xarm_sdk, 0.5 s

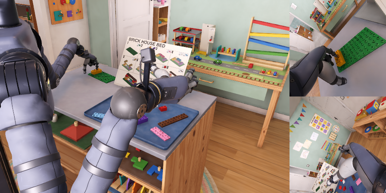R 442 -243 1174, 40 92 3, 90 -39 -19, 96, tips 15 -12 123, 21 106 124, 4 106 125, -13 107 122, -28 104 102. L 402 700 824, -3 11 -99, -92 -40 -1, 52, tips 15 -1 124, 14 -93 125, 7 -44 74, -10 -40 65, -22 -39 58. Base. Camera 123 -782 1421, 36 80 -47, 92 -40 2
right.set_servo_cartesian([442.1, -243.0, 1174.1, -81.6, -78.9, -31.7])
right.set_gripper_position(850)
right.move_thumb(15.0, -12.0, 123.1)
right.move_index(21.1, 105.6, 124.2)
right.move_middle(4.0, 106.3, 125.3)
right.move_ring(-12.5, 106.7, 121.6)
right.move_little(-28.1, 104.4, 102.2)
left.set_servo_cartesian([402.0, 700.4, 823.8, -179.2, 6.3, -66.5])
left.set_gripper_position(464)
left.move_thumb(14.6, -1.0, 124.4)
left.move_index(14.4, -93.3, 125.1)
left.move_middle(6.6, -43.6, 73.9)
left.move_ring(-10.1, -40.4, 64.8)
left.move_little(-21.7, -39.4, 58.5)
base.move(0.0, 0.0, 0.0)

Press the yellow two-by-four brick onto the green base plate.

right.set_servo_cartesian([442.9, -242.3, 1173.7, -81.9, -78.9, -31.5])
left.set_servo_cartesian([401.6, 699.8, 798.9, -180.0, 6.1, -66.7])
left.set_gripper_position(458)
left.move_thumb(14.6, -0.4, 124.3)
left.move_index(15.9, -91.1, 125.8)
left.move_middle(6.6, -43.9, 73.7)
left.move_ring(-10.1, -40.6, 65.6)
left.move_little(-21.5, -39.3, 58.6)
